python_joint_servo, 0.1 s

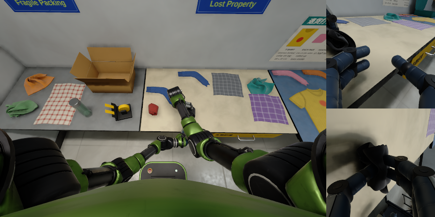R joints -18 18 66 -10 -88 111, 543 -196 856, -3 -77 -64, -3 -63 77, 5, tips 0 -10 146, 12 11 148, -12 13 148. L joints -46 0 56 117 -50 -40, 384 -207 849, 65 -75 -9, -75 -66 0, 32, tips 0 25 145, 12 -24 146, -12 -24 147. Torso joints 725. Base. Head 0 62. Camera 98 0 1712, 47 0 -88, 0 -100 0
right.servo_j([-0.315, 0.320, 1.156, -0.173, -1.540, 1.941])
right.gripper.move(0.005)
right.move_thumb(0.000, -0.010, 0.146)
right.move_index(0.012, 0.011, 0.148)
right.move_middle(-0.012, 0.013, 0.148)
left.servo_j([-0.796, 0.001, 0.971, 2.048, -0.881, -0.692])
left.gripper.move(0.032)
left.move_thumb(0.000, 0.025, 0.145)
left.move_index(0.012, -0.024, 0.146)
left.move_middle(-0.012, -0.024, 0.147)
torso.move(0.725)
base.move(0.000, 0.000, 0.000)
head.move(0.000, 1.084)

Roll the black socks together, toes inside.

right.servo_j([-0.353, 0.343, 1.080, -0.235, -1.517, 1.980])
right.gripper.move(0.000)
right.move_thumb(0.000, -0.001, 0.142)
right.move_index(0.012, 0.004, 0.145)
right.move_middle(-0.012, 0.005, 0.144)
left.move_thumb(0.000, 0.026, 0.145)
left.move_index(0.012, -0.024, 0.147)
left.move_middle(-0.012, -0.024, 0.146)
head.move(0.003, 1.083)
